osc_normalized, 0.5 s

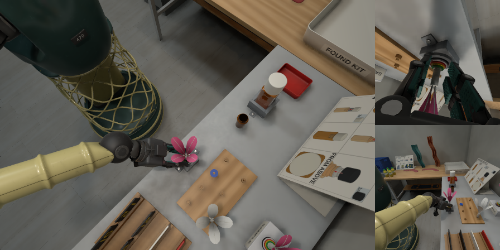R 718 -61 62, 50 47 -73, -68 73 1, 34. Camera 860 -121 784, -26 22 -94, 74 67 -5

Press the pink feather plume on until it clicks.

[-0.280, -0.268, 0.236, 0.000, 0.000, 0.000, 0.40]
